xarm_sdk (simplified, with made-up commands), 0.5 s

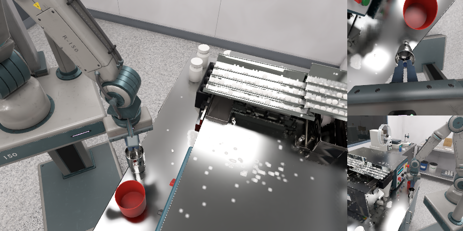R 302 261 946, 0 0 -100, -4 -100 0, 8. Camera 679 205 1526, -57 27 -77, 41 91 2
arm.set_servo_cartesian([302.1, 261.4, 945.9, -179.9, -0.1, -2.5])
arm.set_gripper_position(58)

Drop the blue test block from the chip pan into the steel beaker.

arm.set_servo_cartesian([299.4, 261.9, 915.2, -179.9, -0.1, -2.6])
arm.set_gripper_position(39)
